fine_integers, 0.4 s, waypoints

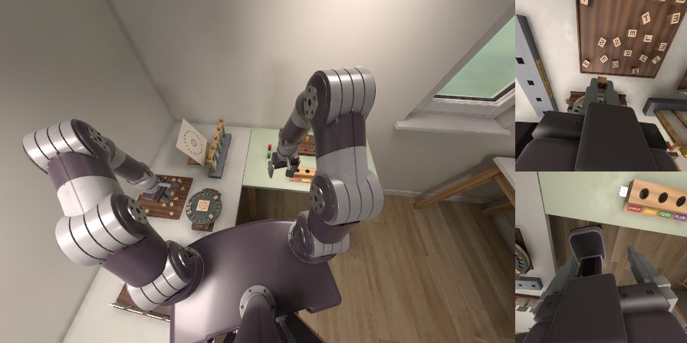R 358 -208 1009, 0 0 -100, 0 -100 0, 94. L 389 313 927, 1 1 -100, 90 -44 1, 16. Base. Camera 8 -15 1650, 50 -12 -86, -23 -97 0
35751,-20755,100856,31406,0,-51,9400,38887,31259,92702,-26601,-16688,-216,1596,0,0,0

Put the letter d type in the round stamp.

35737,-20788,100857,31419,1,-17,9400,31236,23827,91649,-29644,-10403,36,46,0,16,-6
